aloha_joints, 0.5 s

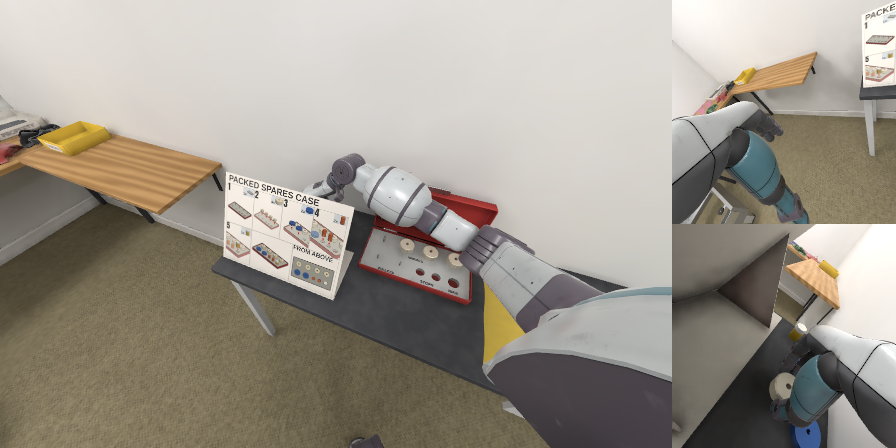R joints 56 38 -41 88 64 -63 -22, 763 -190 851, 0 0 -100, 65 76 0, 40, tips 22 29 153, 30 89 154, 5 90 154. L joints -7 53 54 131 69 -91 9, 422 551 1114, 0 0 -100, -100 0 0, 119, tips 21 13 152, 30 -130 154, 6 -130 154. Torso joints 515. Base. Head -22 48. Camera 164 -29 1485, 62 -25 -74, -38 -93 0
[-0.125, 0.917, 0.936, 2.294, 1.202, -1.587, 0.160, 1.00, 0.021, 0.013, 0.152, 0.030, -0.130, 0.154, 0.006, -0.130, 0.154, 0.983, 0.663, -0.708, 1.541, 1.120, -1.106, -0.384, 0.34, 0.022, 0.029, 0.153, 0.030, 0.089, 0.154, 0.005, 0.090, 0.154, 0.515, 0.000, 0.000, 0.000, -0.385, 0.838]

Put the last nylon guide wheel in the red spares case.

[-0.125, 0.917, 0.936, 2.293, 1.202, -1.586, 0.160, 1.00, 0.021, 0.013, 0.152, 0.030, -0.130, 0.154, 0.006, -0.130, 0.154, 0.883, 0.822, -0.653, 1.701, 1.139, -1.080, -0.281, 0.21, 0.023, 0.050, 0.148, 0.030, 0.075, 0.151, 0.006, 0.081, 0.152, 0.515, 0.000, 0.000, 0.000, -0.384, 0.837]
